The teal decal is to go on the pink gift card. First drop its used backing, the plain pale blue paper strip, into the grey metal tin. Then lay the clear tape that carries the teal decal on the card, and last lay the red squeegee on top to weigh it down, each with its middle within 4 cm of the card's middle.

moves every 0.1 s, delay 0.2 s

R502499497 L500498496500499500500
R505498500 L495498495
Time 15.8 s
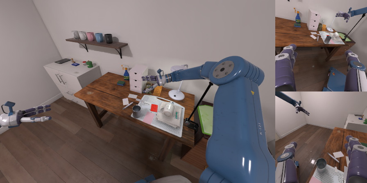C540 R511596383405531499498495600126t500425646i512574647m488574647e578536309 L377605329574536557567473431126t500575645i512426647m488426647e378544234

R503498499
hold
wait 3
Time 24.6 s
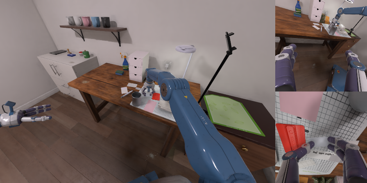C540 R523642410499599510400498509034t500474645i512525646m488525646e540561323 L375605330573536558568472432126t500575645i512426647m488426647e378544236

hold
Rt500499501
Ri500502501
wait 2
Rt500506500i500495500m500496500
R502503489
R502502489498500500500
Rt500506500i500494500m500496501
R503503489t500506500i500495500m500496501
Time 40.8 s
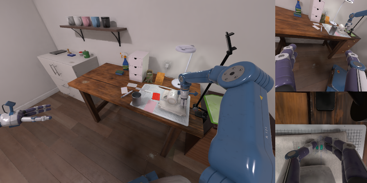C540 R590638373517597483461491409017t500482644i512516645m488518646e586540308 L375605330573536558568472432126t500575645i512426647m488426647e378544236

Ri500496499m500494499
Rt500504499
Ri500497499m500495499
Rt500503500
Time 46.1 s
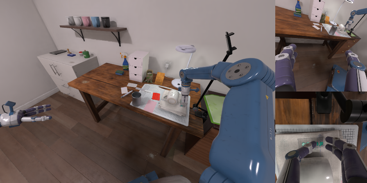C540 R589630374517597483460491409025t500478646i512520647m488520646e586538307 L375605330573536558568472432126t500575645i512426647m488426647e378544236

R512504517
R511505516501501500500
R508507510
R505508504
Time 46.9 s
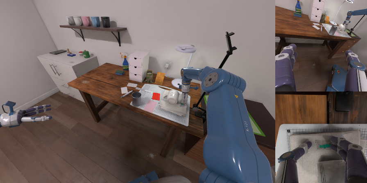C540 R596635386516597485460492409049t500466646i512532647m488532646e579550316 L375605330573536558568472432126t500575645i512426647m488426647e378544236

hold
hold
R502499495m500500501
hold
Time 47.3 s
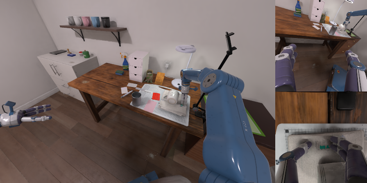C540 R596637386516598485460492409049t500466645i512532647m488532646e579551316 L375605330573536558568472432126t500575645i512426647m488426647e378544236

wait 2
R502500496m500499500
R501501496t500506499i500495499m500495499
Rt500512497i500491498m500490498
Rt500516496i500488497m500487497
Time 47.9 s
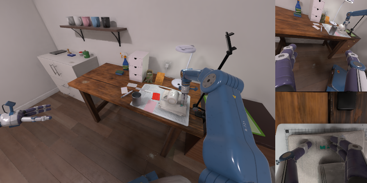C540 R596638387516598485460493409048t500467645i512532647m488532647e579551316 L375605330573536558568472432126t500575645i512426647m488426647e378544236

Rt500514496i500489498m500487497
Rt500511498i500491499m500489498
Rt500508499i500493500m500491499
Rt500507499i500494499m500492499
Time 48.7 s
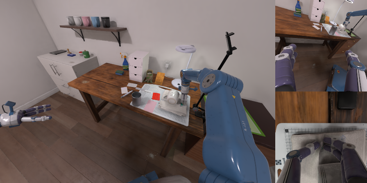C540 R596638387516598485460493409008t500488641i512513644m488513643e579551316 L375605330573536558568472432126t500575645i512426647m488426647e378544236

Rt500497502i500502501m500502501
Rm500502501
Rt500498501m500503501
Rt500498501i500501501
R502499494499500500500t500497501
R502499493497500501500i500501501
R501499492495500502500
R499500490495500502500i500501500m500503502
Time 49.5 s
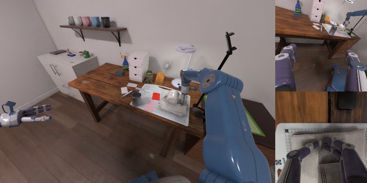C540 R596638387516598485460492408014t500484644i512516646m488514645e579551317 L375605330573536558568472432126t500575645i512426647m488426647e378544236

R499500488496500501500
R499499487
R499499487
R499500487500501500500
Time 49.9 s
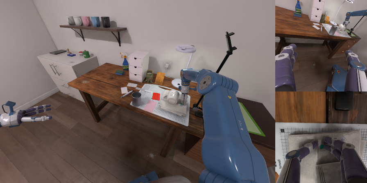C540 R595638385514597479462485409017t500482645i512517646m488515646e578554318 L375605330573536558568472432126t500575645i512426647m488426647e378544236

R500500489
R500500491
hold
hold
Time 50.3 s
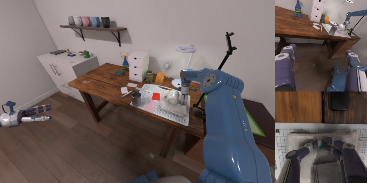C540 R594638382513597479461485409018t500481645i512517646m488515646e579551316 L375605330573536558568472432126t500575645i512426647m488426647e378544236

hold
R502499495501501499500
R503499497503501498500t500499500i500502500m500504500
R505499500505501497500t500494501i500507501m500509501
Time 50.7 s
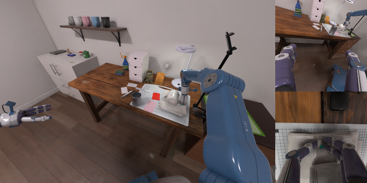C540 R594638382513597479461485409018t500481645i512517646m488515646e580550316 L375605330573536558568472432126t500575645i512426647m488426647e378544236

R506499502505501497500t500489501i500511501m500513501
R507499504t500488500i500511500m500512500
R507499505t500489500m500511500
R506500505t500491500m500509500
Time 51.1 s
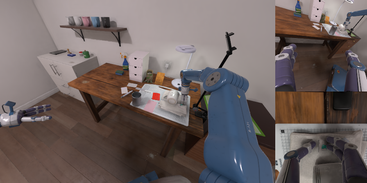C540 R595638384516597485460492409031t500476645i512524647m488523647e581549315 L375605330573536558568472432126t500575645i512426647m488426647e378544236

R505499504t500493501
R504499501t500494501
R503498499
R502494496t500501500i500498500m500499500
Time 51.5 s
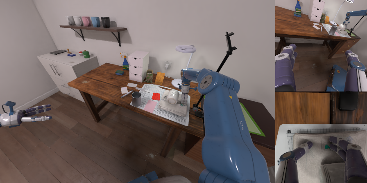C540 R597638388516597484460492409045t500469645i512530647m488532646e578553317 L375605330573536558568472432126t500575645i512426647m488426647e378544236

R501489493t500506499i500495499m500496499
R499484488t500511498i500491498m500491499
R496483482t500511498i500491498m500491499
R494486478t500502501i500498501m500498501
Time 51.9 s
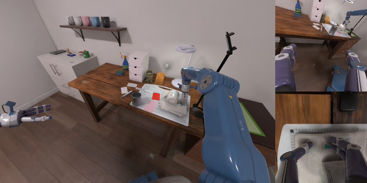C540 R597635388516597485460492409040t500471645i512527646m488530646e578553317 L375605330573536558568472432126t500575645i512426647m488426647e378544236

R494491478t500501502i500498502m500497501
R496495482t500501502i500498502m500497501
R498498487t500503500i500496500
R500499492t500503500m500495500 L501499497
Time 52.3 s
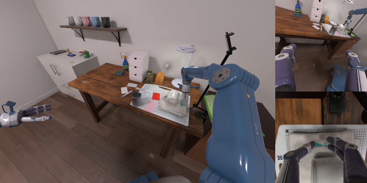C540 R594631382516598485460493408029t500477645i512522647m488524646e582544312 L375605330573536558568472432126t500575645i512426647m488426647e378544236

Ri500498499m500499499
Rt500507498i500494499m500495499
Rt500502500i500498500m500499500
R501498495t500503501i500497501m500497501
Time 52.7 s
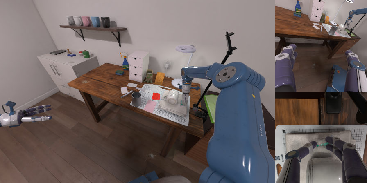C540 R593631380516597485460493409022t500480645i512519646m488520646e584542310 L375605330573536558568472432126t500575645i512426647m488426647e378544236

R498498493t500501501m500497501
R495499490500501500500i500498500m500496500
R493500487501507501500t500505499i500496499m500496499
R492501485502513503500t500501500i500499500m500498500
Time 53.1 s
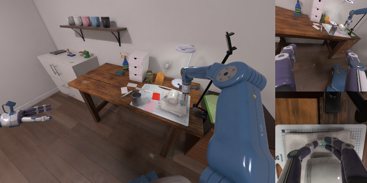C540 R592631379516597485460492409015t500484646i512516647m488517647e584541310 L375605330573536558568472432126t500575645i512426647m488426647e378544236

R493503487502511502500
R496506489t500498500
R499507493
R501507495t500499500
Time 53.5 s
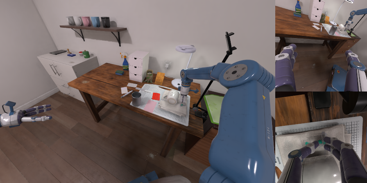C540 R588632376512598486449494414011t500486645i512514647m488515647e586539307 L375605330573536558568472432126t500575645i512426647m488426647e378544236

R502505496
hold
hold
hold
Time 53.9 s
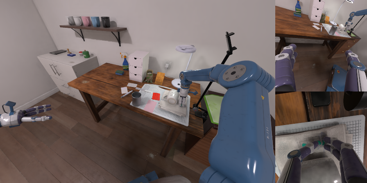C540 R588635375512598485449493414013t500485645i512514647m488514647e586540307 L375605330573536558568472432126t500575645i512426647m488426647e378544236

R501499494500500501500t500504500i500495500m500495500
R500499493
R501499493t500505500i500494500m500495500
Rt500505500i500494500m500495500
Ri500494500m500495500
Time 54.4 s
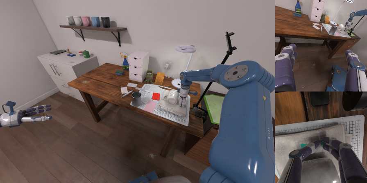C540 R587635374511598485449493414006t500488645i512510647m488511647e587539307 L375605330573536558568472432126t500575645i512426647m488426647e378544236

Rt500505500i500494500m500495500
Rt500505500i500494499m500494499
Rt500505500m500494499
Rt500505500i500496499m500495500
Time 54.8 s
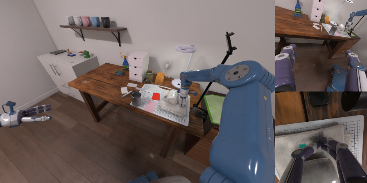C540 R587636374511598485449493414000t500493645i512504647m488506647e587539307 L375605330573536558568472432126t500575645i512426647m488426647e378544236

Rt500504498m500497499
Rt500510495i500490496m500492496
Rt500513493i500488495m500490495
R503495496t500506496i500494496m500496497
R504493496500500499500t500495499i500506499m500507500
R505493495499494498500t500487500i500511499m500512500
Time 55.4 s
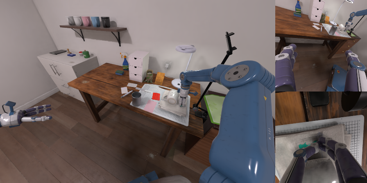C540 R587636374511598485449493414000t500496645i512502647m488501646e587539307 L375605330573536558568472432126t500575645i512426647m488426647e378544236

R506496494498488496500t500487501i500513500m500514501
R505499495499490497500m500510501
R503503495
R503506495
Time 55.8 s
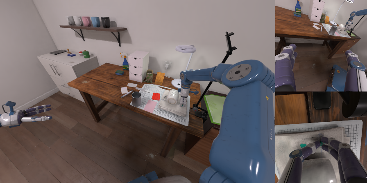C540 R588634373515598485457493410006t500487645i512510646m488511646e587538306 L375605330573536558568472432126t500575645i512426647m488426647e378544236

R503508496
R502507497
R502506497
hold
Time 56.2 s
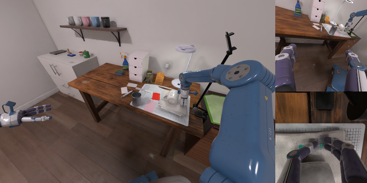C540 R589636373516598486460493408016t500483645i512515646m488516647e587539307 L375605330573536558568472432126t500575645i512426647m488426647e378544236

hold
R502500496
hold
Rm500501500
hold
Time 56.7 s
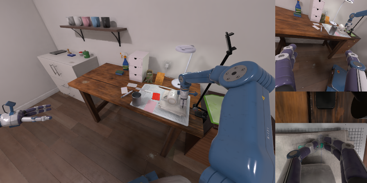C540 R589638373516598486460493408015t500483645i512516646m488515646e587540307 L375605330573536558568472432126t500575645i512426647m488426647e378544236

R502501496499500500500
hold
Rt500499501m500501501
R502501496
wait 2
R502502496m500502501
hold
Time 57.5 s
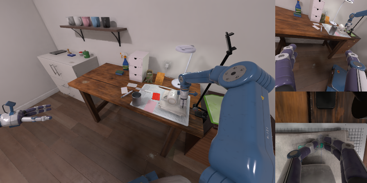C540 R589638373516598486461493408015t500483646i512516646m488516646e587540308 L375605330573536558568472432126t500575645i512426647m488426647e378544236

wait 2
Rt500505500i500496500m500496500
R502501496
Rt500505500i500495500m500495500
Rt500506500i500495500m500494500
Rt500501499i500495500
Rt500501499i500495500m500498499
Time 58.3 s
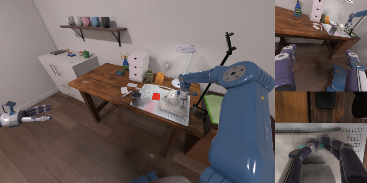C540 R589638373516598486461493408010t500486646i512512646m488514647e587540308 L375605330573536558568472432126t500575645i512426647m488426647e378544236

Ri500494500
Ri500494499
Ri500493499
R502501496i500492499m500499500
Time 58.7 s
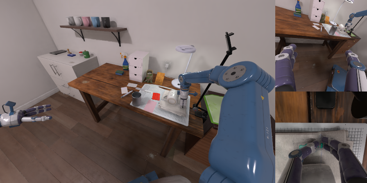C540 R589638373516598485461493408008t500486646i512508648m488514647e587540308 L375605330573536558568472432126t500575645i512426647m488426647e378544236

Rt500505498i500495498m500497499
Rt500513495i500489495m500490497
Rt500521490i500484491m500485494
R502501497500501500500t500520490i500483491m500484493
hold
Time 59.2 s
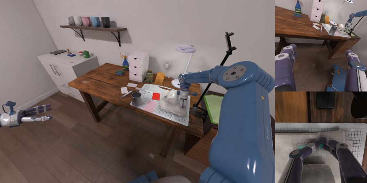C540 R589638373516598485461493408000t500491644i512504647m488511646e587540308 L375605330573536558568472432126t500575645i512426647m488426647e378544236

Rm500486494
hold
hold
R502497497
R503494497
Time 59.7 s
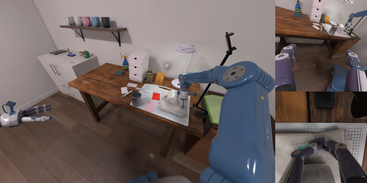C540 R589638373516598485460493408000t500495643i512500645m488509645e587540308 L375605330573536558568472432126t500575645i512426647m488426647e378544236

R503492497
R502491496i500489494m500486494
R502491496
R502493496
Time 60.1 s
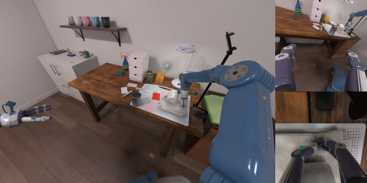C540 R589636373516598485460493409000t500495642i512497644m488509645e587539307 L375605330573536558568472432126t500575645i512426647m488426647e378544236

Rt500514493
hold
Rm500486494
Ri500490495
Rm500485493
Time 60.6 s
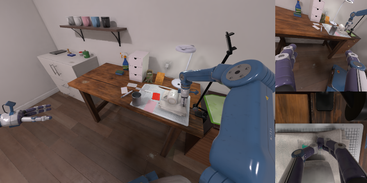C540 R589634373516598485460493409000t500496643i512497644m488509646e587538306 L375605330573536558568472432126t500575645i512426647m488426647e378544236

hold
R502498496t500514492
R502495496
R502492496
R502490496
R502490496
R502490496
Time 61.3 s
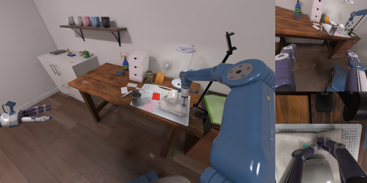C540 R589633373516598485460493409000t500496643i512497644m488509646e588538306 L375605330573536558568472432126t500575645i512426647m488426647e378544236

R502491496
hold
Ri500490494
R503498496
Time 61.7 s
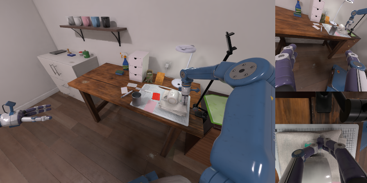C540 R589629373516598485460493409000t500496643i512497644m488509646e588537305 L375605330573536558568472432126t500575645i512426647m488426647e378544236

hold
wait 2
R503499497
R504500499
R506501501
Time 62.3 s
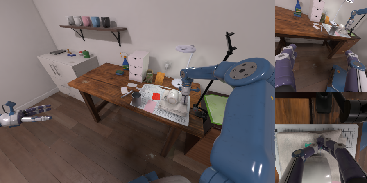C540 R589629373516598485460493409000t500496643i512497644m488509646e588537305 L375605330573536558568472432126t500575645i512426647m488426647e378544236

R507502502
R507502502
R506501502
R505501500
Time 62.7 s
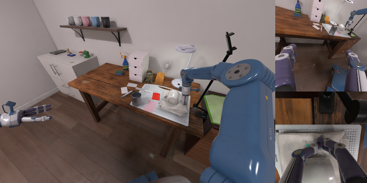C540 R591631375516598485460493409000t500496643i512497644m488509646e587538306 L375605330573536558568472432126t500575645i512426647m488426647e378544236

R504500499
hold
hold
hold
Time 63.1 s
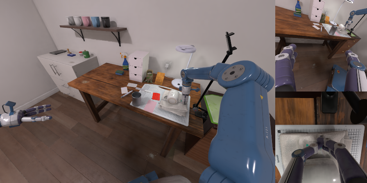C540 R592632377516598485460493409000t500496643i512497644m488509646e586540308 L375605330573536558568472432126t500575645i512426647m488426647e378544236

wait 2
R504498496t500512493i500491495m500486494
R504497495t500511494i500492495m500487494
R504496495i500492496m500488495
Rt500510495i500493496
hold
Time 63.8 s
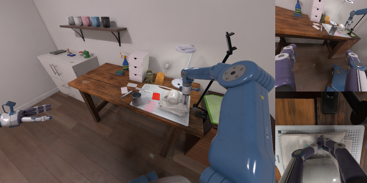C540 R592631377516598485460493408000t500496643i512497644m488509646e586540307 L375606330573536558568472432126t500575645i512426647m488426647e378544236

Rt500509495i500493496
Rm500489495
hold
Rt500509496
hold
Rt500508496i500494497m500490496
R503498495t500507497i500495498m500491497
Rt500506497i500496498
Rt500505498m500492497
R502498496i500496498
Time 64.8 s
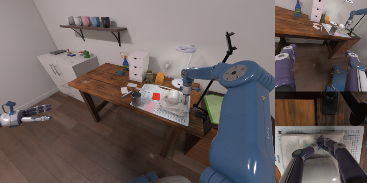C540 R592631376516598485460493408000t500496643i512498645m488509646e587539307 L375606330573536558568472432126t500575645i512426647m488426647e378544236

Rt500505498
hold
Rm500493497
Rt500504498
Ri500497499
Rt500503499i500498499m500494498
R502498496t500502499m500495498
Ri500499499
hold
Rt500501500m500496499
Ri500499500
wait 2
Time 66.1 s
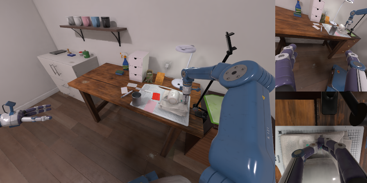C540 R592631376516598485460493409000t500495644i512498645m488509647e587539307 L375605330573536558568472432126t500575645i512426647m488426647e378544236

hold
R501497496
R501496496
R502496497
R503496497
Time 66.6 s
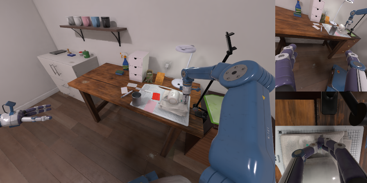C540 R592630377516598485460493409000t500495644i512498646m488509647e587539307 L375605330573536558568472432126t500575645i512426647m488426647e378544236

hold
R502497496
Ri500498499
hold
